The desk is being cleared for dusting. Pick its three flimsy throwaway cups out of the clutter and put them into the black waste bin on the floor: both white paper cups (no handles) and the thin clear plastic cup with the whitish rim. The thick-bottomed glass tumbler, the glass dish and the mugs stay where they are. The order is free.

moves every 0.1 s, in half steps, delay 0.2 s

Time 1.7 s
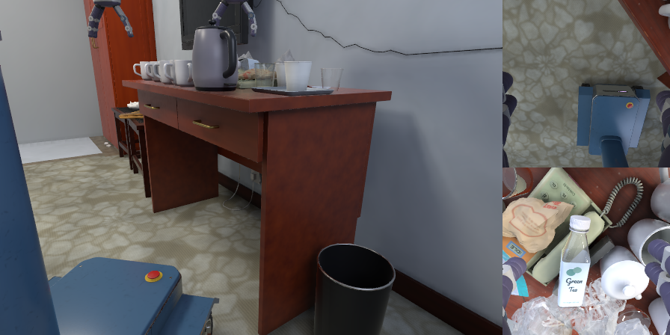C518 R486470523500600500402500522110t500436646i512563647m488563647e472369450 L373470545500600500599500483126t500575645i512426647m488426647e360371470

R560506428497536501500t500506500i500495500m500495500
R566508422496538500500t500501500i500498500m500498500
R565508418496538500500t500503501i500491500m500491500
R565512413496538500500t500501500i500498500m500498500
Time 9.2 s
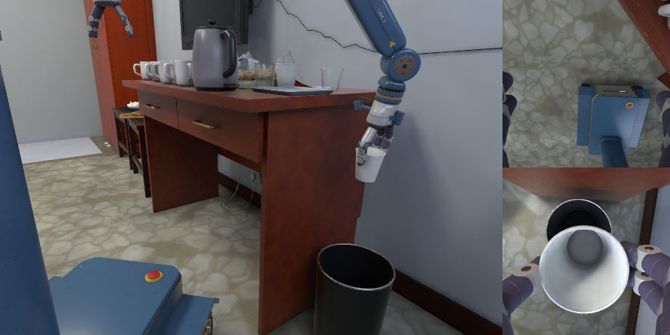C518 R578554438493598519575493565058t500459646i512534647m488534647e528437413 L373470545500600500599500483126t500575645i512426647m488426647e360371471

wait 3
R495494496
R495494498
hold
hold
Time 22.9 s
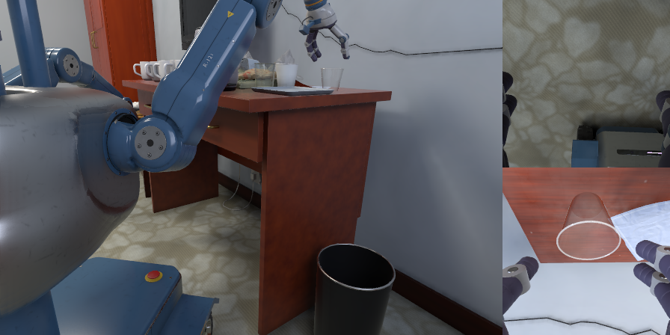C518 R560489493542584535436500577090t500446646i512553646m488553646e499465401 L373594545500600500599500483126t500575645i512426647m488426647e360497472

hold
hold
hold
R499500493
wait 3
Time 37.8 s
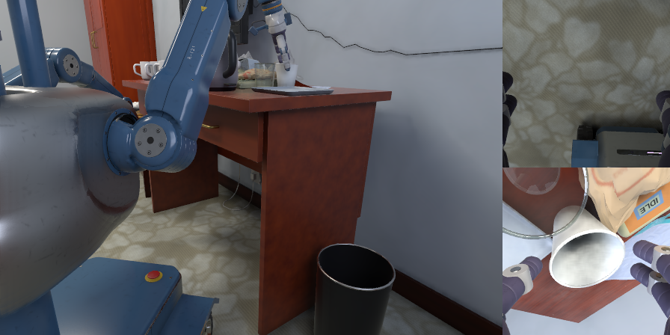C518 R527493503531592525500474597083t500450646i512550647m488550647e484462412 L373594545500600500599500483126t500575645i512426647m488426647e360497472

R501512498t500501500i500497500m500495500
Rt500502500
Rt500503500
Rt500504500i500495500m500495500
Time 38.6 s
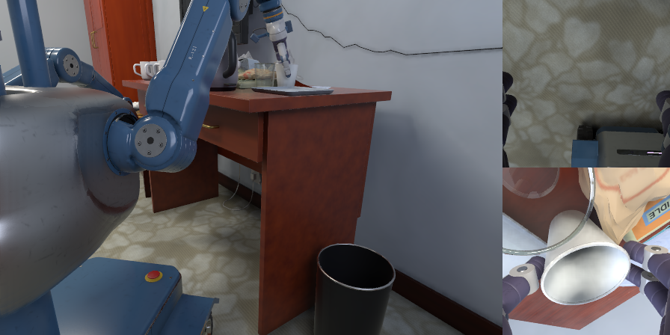C518 R528498504531592525500474597068t500455646i512540647m488541647e485462411 L373594545500600500599500483126t500575645i512426647m488426647e360497472

Ri500495500m500501500
Ri500495500
Ri500495500
Rt500502500i500499500m500498500
Rt500503500
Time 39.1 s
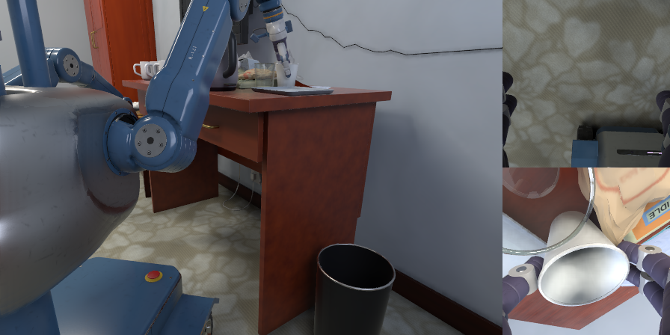C518 R528498504531592525500474597067t500454646i512535647m488540647e485462411 L373594545500600500599500483126t500575645i512426647m488426647e360497472

Rt500504500i500499500m500497500
hold
Ri500497499
Ri500496499m500498500
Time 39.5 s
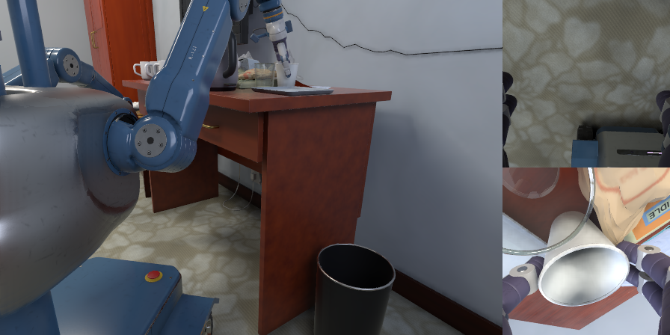C518 R528498504531592525500474597064t500455646i512535647m488539647e485462411 L373594545500600500599500483126t500575645i512426647m488426647e360497472

hold
R500496496t500503500
R501480494
R505460489
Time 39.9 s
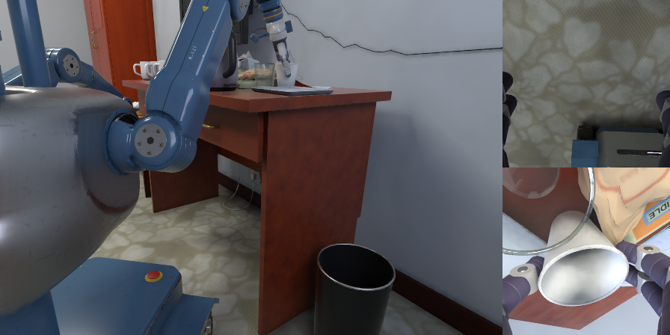C518 R528498504531592525500474597063t500455646i512534647m488538647e485462411 L373594545500600500599500483126t500575645i512426647m488426647e360497472

R517440477
R529434460
R547442438499500502500
R562456420497500501500
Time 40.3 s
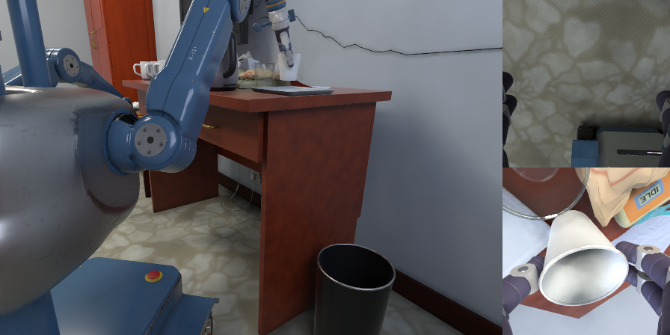C518 R531489501531592525500474597063t500456646i512534647m488537647e485462412 L373594545500600500599500483126t500575645i512426647m488426647e360497472

R573470410495500502500
R575484406493500506500
R575498406492500507500
R574510408491500509500
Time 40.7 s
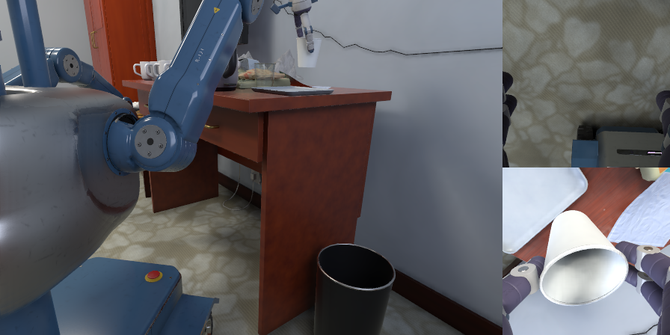C518 R544481485529593523500476597062t500456646i512534647m488537647e491463407 L373594545500600500599500483126t500575645i512426647m488426647e360497472

R571522409491500511500
R571536409492500512500
R572550414492500514500
R567560418493500516500
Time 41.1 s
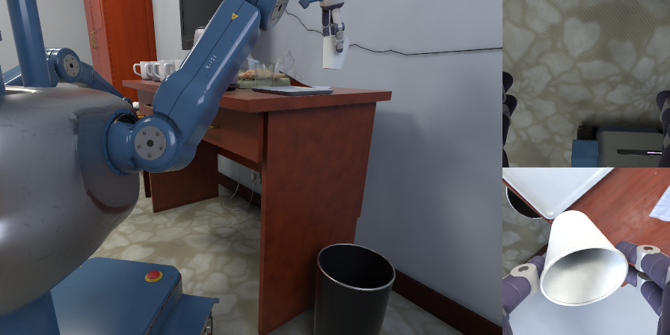C518 R559483467521596518501481598062t500456646i512534646m488537647e502466400 L373594545500600500599500483126t500575645i512426647m488426647e360497472

R562572431493500516500
R555584441494500519500
R546594451494500519500
R541604457495500522500
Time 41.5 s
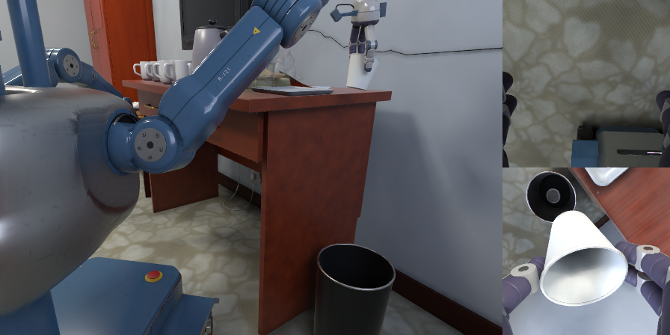C518 R573497452510599514502486599062t500456646i512533646m488537647e514474392 L373594545500600500599500483126t500575645i512426647m488426647e360497472

R533608465496500523500
R528612471496500523500
R523612478497502521500
R518612480498502519500
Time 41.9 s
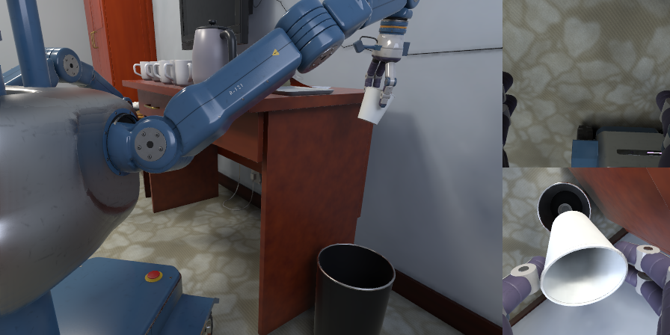C518 R581515445495599511503489599062t500456646i512533646m488537647e524485389 L373594545500600500599500483126t500575645i512426647m488426647e360497472

R514616482501502518500
R512616483501502518500
R507614484502502516500t500503499m500498499
R506616483502502514500
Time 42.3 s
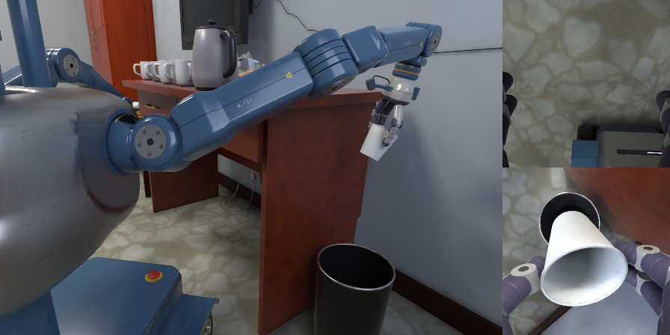C518 R585539442481598510506491599062t500456646i512533646m488537647e531497388 L373594545500600500599500483126t500575645i512426647m488426647e360497472

R500614485503502512500i500497500m500498500
R498612486503504512500
R495616487504504511500
R493614486503504508500i500497500
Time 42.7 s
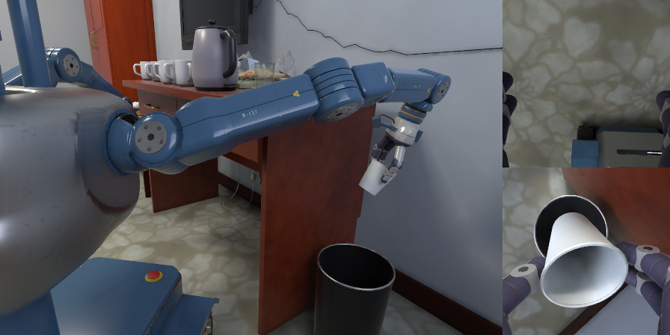C518 R588566440469594512508490599061t500457645i512533647m488536646e536508389 L373594545500600500599500483126t500575645i512426647m488426647e360497472

R489614486504506506500
R486614487505506504500
R486612487504506502500
R484612486504506500500
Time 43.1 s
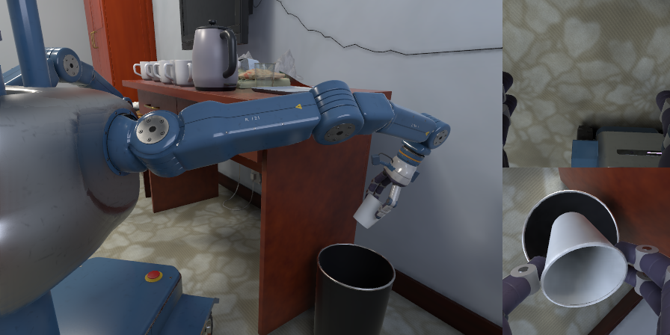C518 R587591438464592515513489599060t500457645i512533647m488536647e538518391 L373594545500600500599500483126t500575645i512426647m488426647e360497472

R483612488503508497500
R481612489502508495500
R478610490501506492500
R475612491502508490500
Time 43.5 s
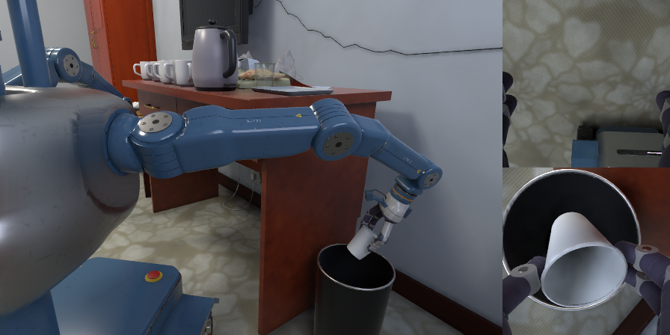C518 R585615437464592519517487598060t500457645i512533647m488536647e539527394 L373594545500600500599500483126t500575645i512426647m488426647e360497472

R475608491500508489500
R477602492499508488500
R478594495497506488500
R478586495497506488500
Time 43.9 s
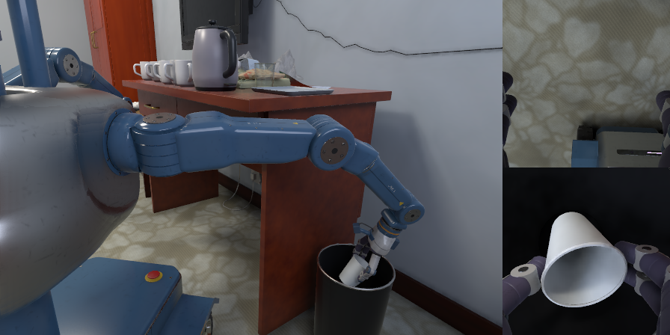C518 R581639435471593520521485597060t500457645i512533647m488536647e538534399 L373594545500600500599500483126t500575645i512426647m488426647e360497472

R482570496497506488500
R486554498498504490500
R487540499499502493500t500501500i500499500
R489532500499502493500t500499500i500501500m500501500
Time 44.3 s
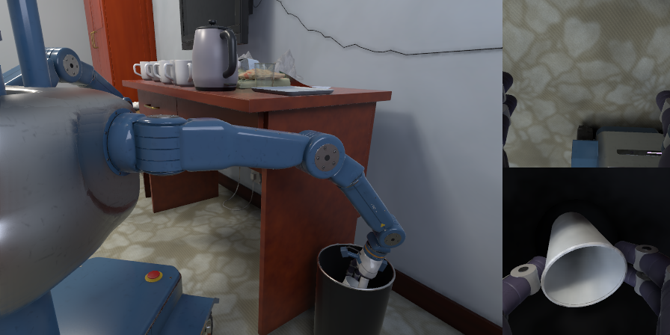C518 R578657435479596519524486596060t500457645i512533647m488536647e535542406 L373594545500600500599500483126t500575645i512426647m488426647e360497472

R494514499t500496500i500504500m500504500
R496502500t500494500i500506500m500506500
Rt500490500i500516500m500512500
Rt500495500i500514500
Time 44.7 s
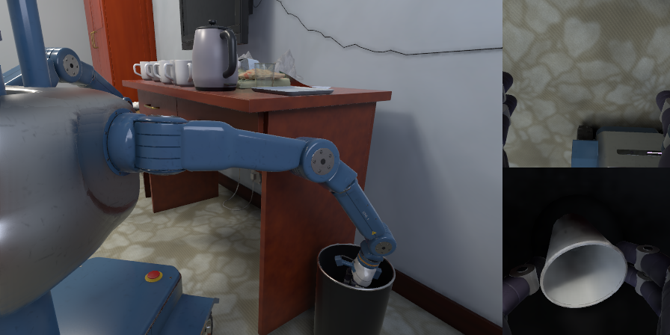C518 R577663435483597519525486596064t500455645i512534647m488538647e534546409 L373594545500600500599500483126t500575645i512426647m488426647e360497472

Rt500499500
hold
R498494499
R498492499
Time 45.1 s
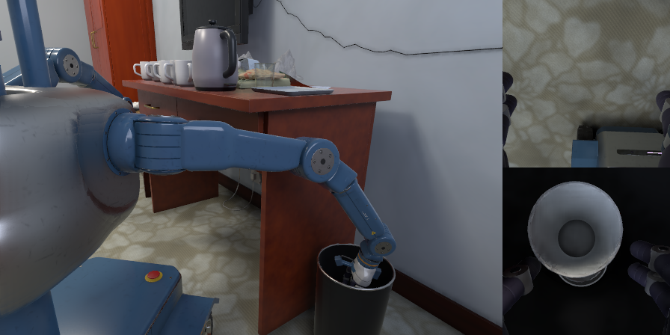C518 R577663435483597519525486596082t500449645i512548647m488548647e534546409 L373594545500600500599500483126t500575645i512426647m488426647e360497472

hold
hold
hold
R501478498
R503458497499500502500
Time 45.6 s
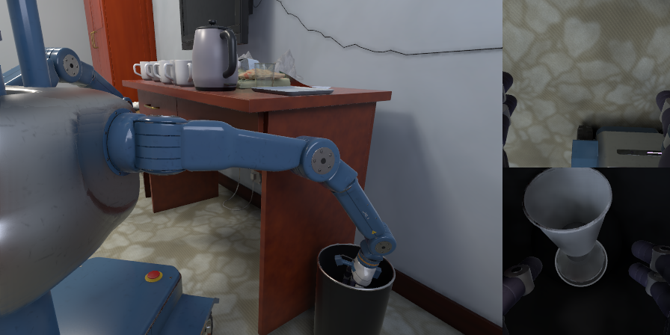C518 R577663435483597519525486596082t500450645i512549647m488548647e534546409 L373594545500600500599500483126t500575645i512426647m488426647e360497472

R506438496
R505424494500500504500
R506408492501500512500
R508396493502498516500t500495500i500505500m500506500
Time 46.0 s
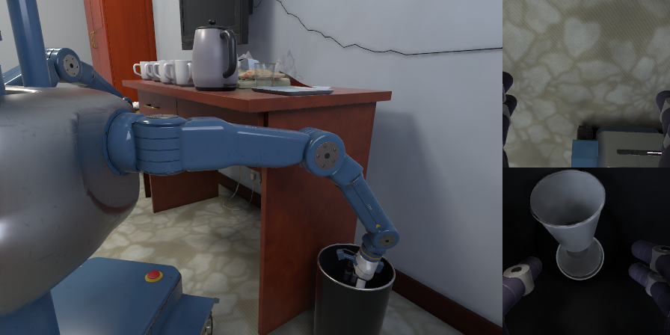C518 R578656435482597518525486596082t500450645i512549647m488548647e536539405 L373594545500600500599500483126t500575645i512426647m488426647e360497472

R509392495498498514500t500486501i500514500m500515500
R507390499497496512500
R505394504494496508500t500490500
R502400510491496505500t500497499
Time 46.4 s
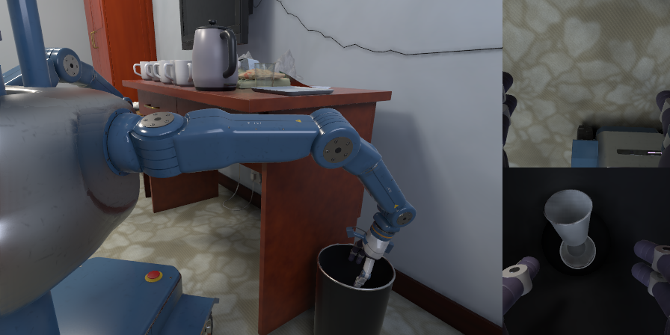C518 R580637435474595519525488596092t500445646i512554647m488554647e539530393 L373594545500600500599500483126t500575645i512426647m488426647e360497472

R498410510490496502500
R496420509492498499500
R495432506493498497500
R492444503495498498500
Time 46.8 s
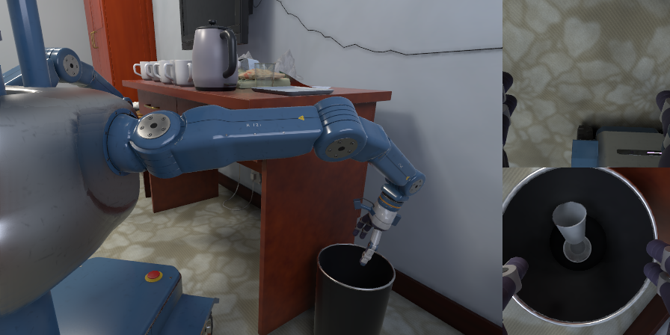C518 R581620437470594514523493597110t500436646i512563647m488563647e539525387 L373594545500600500599500483126t500575645i512426647m488426647e360497472

R491458500496498498500
R492468499497500497500
hold
R493490492
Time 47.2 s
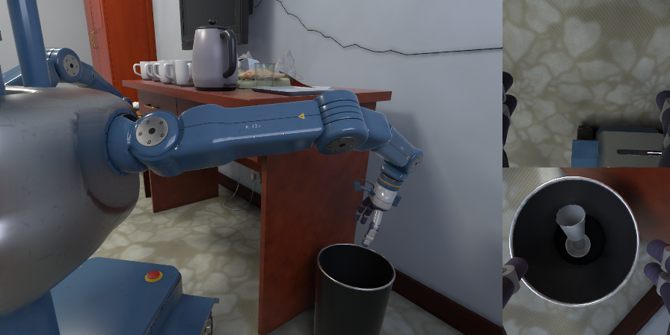C518 R582607440472595509522497598110t500436645i512563647m488563647e539522385 L373594545500600500599500483126t500575645i512426647m488426647e360497472

hold
hold
hold
hold
R491494491
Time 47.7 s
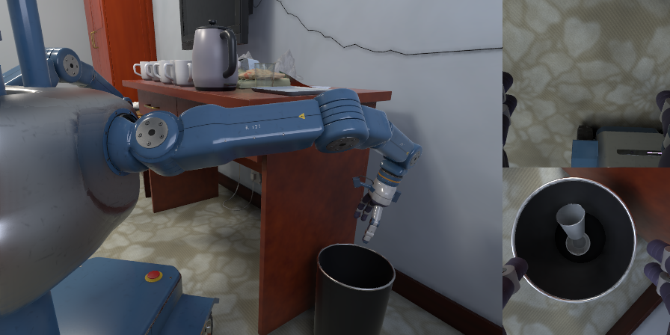C518 R582606440473596508522498598110t500436645i512563647m488563647e539522385 L373594545500600500599500483126t500575645i512426647m488426647e360497472

R491496491
R491496491
hold
hold
hold
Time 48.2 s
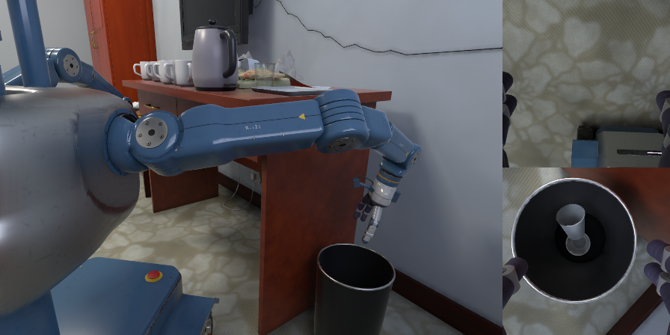C518 R582606440473596508522498598110t500436645i512563647m488563647e539522384 L373594545500600500599500483126t500575645i512426647m488426647e360497472

hold
hold
hold
hold
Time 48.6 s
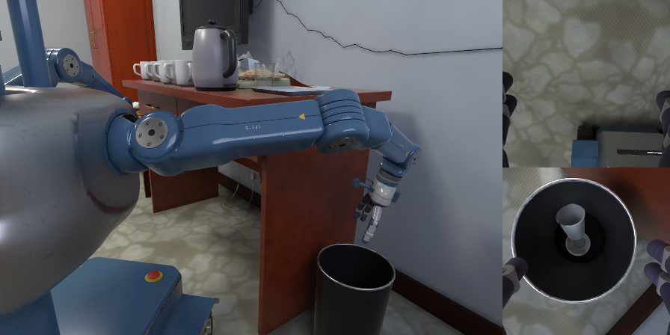C518 R582606440473596508522498598110t500436645i512563647m488563647e539522384 L373594545500600500599500483126t500575645i512426647m488426647e360497472

hold
hold
hold
hold
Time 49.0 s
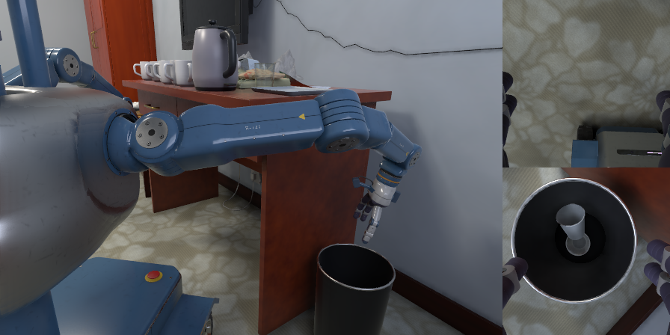C518 R582606440473596508522498598110t500436645i512563647m488563647e539522384 L373594545500600500599500483126t500575645i512426647m488426647e360497472

done
